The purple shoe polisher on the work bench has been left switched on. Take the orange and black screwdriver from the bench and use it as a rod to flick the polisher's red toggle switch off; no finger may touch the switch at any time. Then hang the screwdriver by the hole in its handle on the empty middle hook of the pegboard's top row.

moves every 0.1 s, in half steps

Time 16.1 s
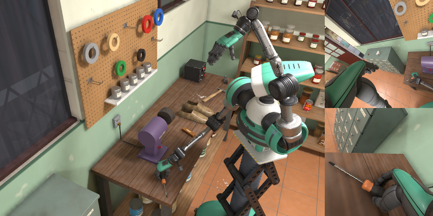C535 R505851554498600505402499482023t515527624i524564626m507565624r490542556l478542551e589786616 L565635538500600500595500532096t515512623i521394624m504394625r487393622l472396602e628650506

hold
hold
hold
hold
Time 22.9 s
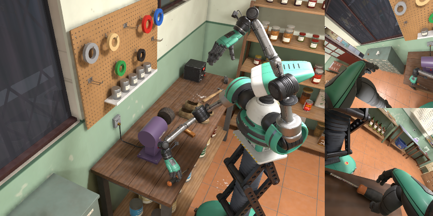C535 R524841549498600496564499423054t515512624i523581625m506581625r490540566l478539559e565769620 L565635538500600500595500532096t515512623i521394624m504394625r487393622l472396602e628650506

R499484502500558492500
R499492502501562490500e525508549
R499496502499564489500e526506547
R498496501498564491500
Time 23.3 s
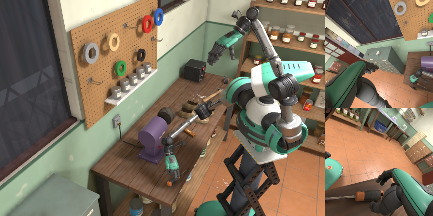C535 R524839549504600497525496403054t515512624i523581625m506581625r490540566l478539559e570771630 L565635538500600500595500532096t515512623i521394624m504394625r487393622l472396602e628650506

R499496502498564491500
R500494500501564490500
R500494500501566490500
R499496502499566489500
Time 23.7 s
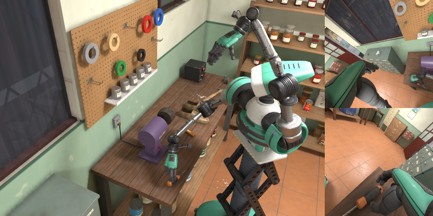C535 R524838549508600495477497403054t515512624i523581625m506581625r490540566l478539559e576772638 L565635538500600500595500532096t515512623i521394624m504394625r487393622l472396602e628650506

R501498502498564491500
R501498502498564491500
R501498502496564493500
R503502503493564494500
